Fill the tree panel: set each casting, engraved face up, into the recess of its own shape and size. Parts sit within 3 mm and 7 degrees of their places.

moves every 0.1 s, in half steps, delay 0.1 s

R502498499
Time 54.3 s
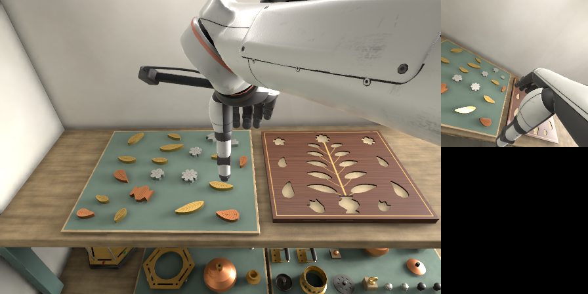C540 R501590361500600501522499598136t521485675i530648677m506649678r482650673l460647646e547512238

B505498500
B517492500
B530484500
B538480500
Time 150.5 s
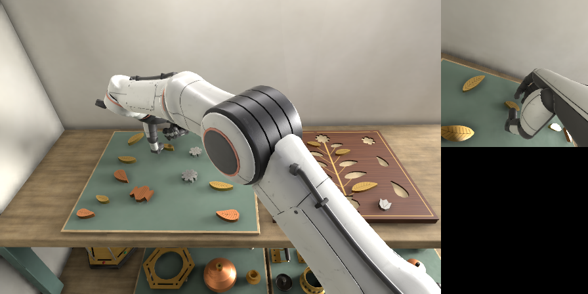C540 R447643426499600500540501592015t524541654i525592656m509562605r486557594l470556585e506553318

R503518500501494502500
R504514499i500495500
Rt500502500i500495500
Ri500495500
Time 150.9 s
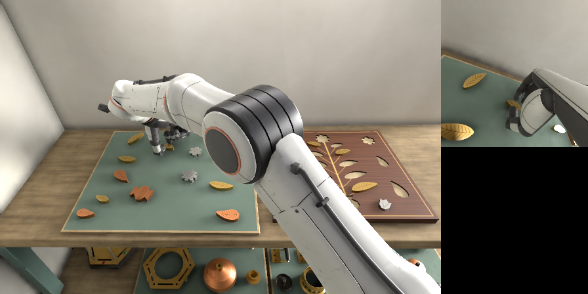C540 R447646427498600500538500593007t524546654i525587657m509562605r486557594l470556585e506552319

Rt500502500i500495500
Rt500503500i501495500
Rt500504500i501495500
Rt500499500i500499499
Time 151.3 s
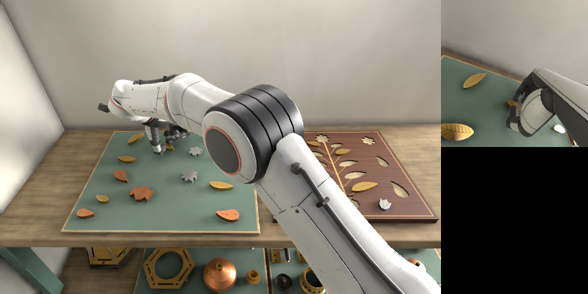C540 R447646427498600500538500593004t524547655i526583658m509562605r486557594l470556585e506552319

Rt501503498i501496497m500500499r500500499l500500499
R502494499t501507497i501493496m500499495r500500496l500500496
R502486499t501510496i501491496l501500496
R502474499m500500495r500500496l501501496
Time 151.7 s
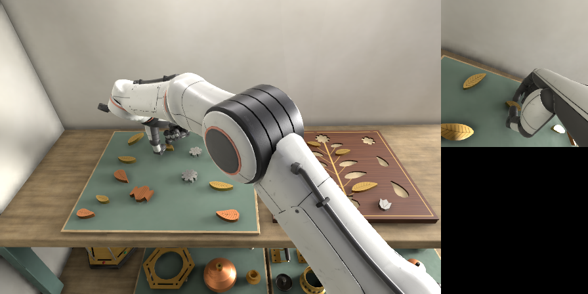C540 R447645427498600500538500593003t524547655i526582657m509561601r486557590l470556581e506552319

R502468499t501511495i502490495m500500495r500500496l501501496
R502476499r500500496
R500490497m500500496r500501496l500501497
Rm500500496r500501496l500501497
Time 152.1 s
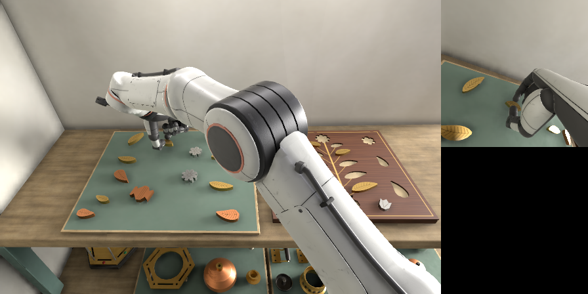C540 R447641427498600500538500593003t524547655i526582657m509561596r486557585l470557577e507551318

hold
R506494501m500501496r499501497l500501497
R526488505
R553482510500498500500m500501497r499502498l500501498
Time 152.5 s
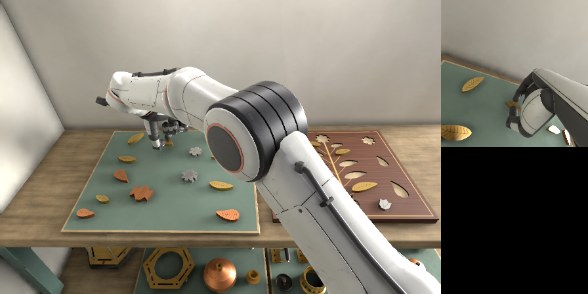C540 R449640427498600500538500593004t524547655i526582657m509562591r486558581l469559574e508550318

R591480513
R619482517
R635484515m500501500r500502498
R636486509498500501500
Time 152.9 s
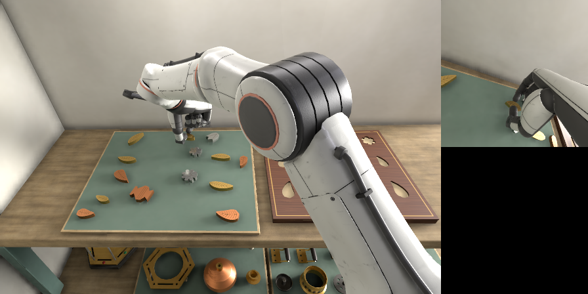C540 R473637431498600500537500593004t524547655i526582657m509563589r486560580l469559573e520539316

R632486502
R634488498500500500500
R637490491500498500500
R631492487
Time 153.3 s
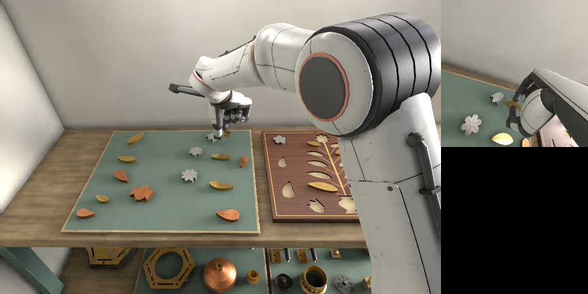C540 R502635430497600500535501593005t524547655i526582657m509564589r486561579l469559572e535529311

R631494483
R631496477
R628498472498500501500
R627500468
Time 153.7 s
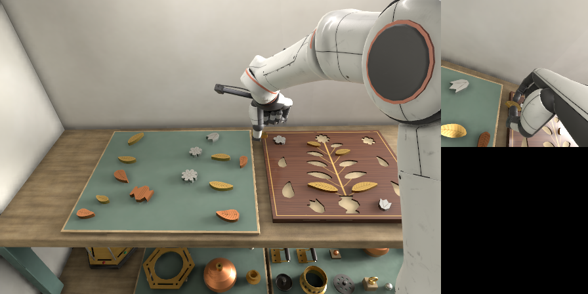C540 R531635426496600500535502594005t524547655i526582657m509564589r486561579l469559572e546522304

R621502467
R611504467
R594506468499500498500
R579508472
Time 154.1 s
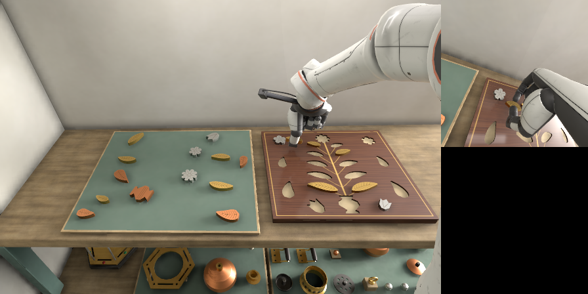C540 R555637419496600499535502594005t524547655i526582657m509564589r486561579l469559572e554519298

R561508478
R547512482
R530512487500500500500
R520512490
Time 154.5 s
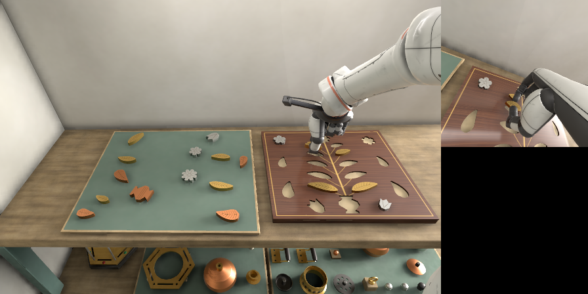C540 R565640415496600499535502594005t524547655i526582657m509564589r486561579l469559572e557518296

R511506494
R503502498
hold
hold
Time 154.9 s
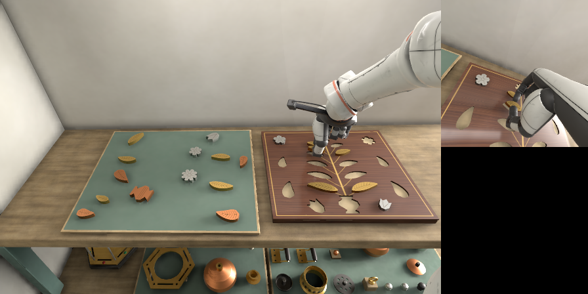C540 R567641414496600499535502594005t524547655i526582657m509564589r486561579l469559572e558518297

hold
R502506499
R502514499502500499500
R500514497
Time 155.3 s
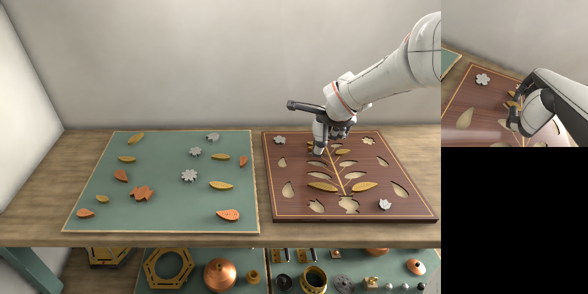C540 R567643415496600499535502594005t524547655i526582657m509564589r486561579l469559572e558519298

R500510497
R502506499
R502502499
hold
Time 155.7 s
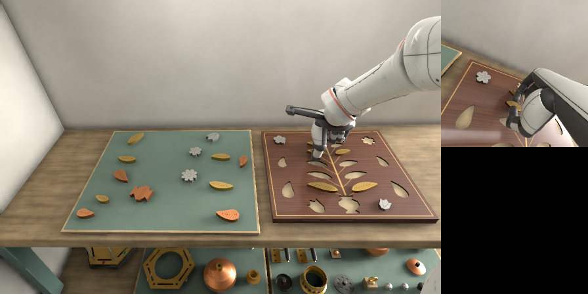C540 R567645415496600500535502594005t524547655i526582657m509564589r486561579l469559572e558519299

hold
hold
R500500497t501506498i501495498
Rt500499500i500499500
Ri500501500
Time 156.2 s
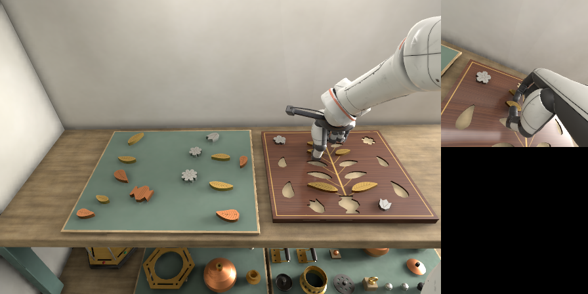C540 R567645414496600500535501594005t524547655i526582657m509564589r486561579l469559572e558519299

Rt500498500i500502500
R500492500t500497500i500503500
R497482500t500497500i499504500
R486476498500498500500t500493500i499510500m500499506r500498505l501498504
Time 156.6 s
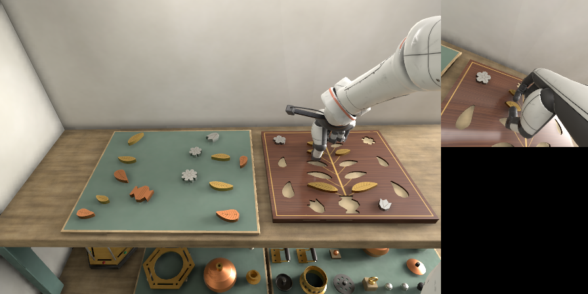C540 R566643415496600500535502594009t524544655i526585657m509564589r486561579l469559572e558519298

R466478496500496500500t500496500m500498510l500498504
R431482495500494500500i499506500m500498511r500496506l501498508
R398484495502490499500m499500508r500499507l501498506
R384486496500488497500t500501500m499500506r500499506l500500504
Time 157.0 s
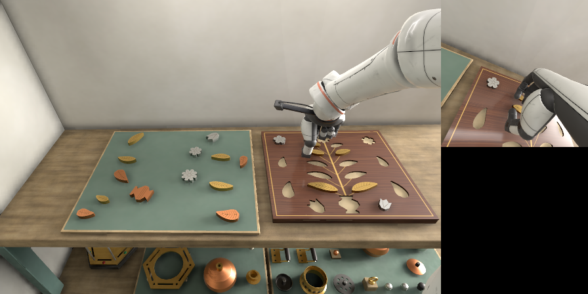C540 R552639414497600500530501595016t524540655i524593657m509561601r486557587l470556580e554518295

R382490495499488498500r500501505l500500502
R384496493500488500500m500500502r500500503l500500503
R384498493501488502500r500500503l501500502
R382498495501488502500l501500502
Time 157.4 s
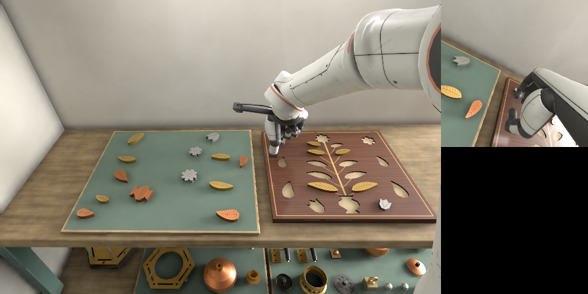C540 R526638414499600500522500598016t524540655i524594657m509561605r486557593l469556584e547518296

R390502494500488500500l501499501
R392506495500488500500
R405508495501490502500
R425510495501492502500
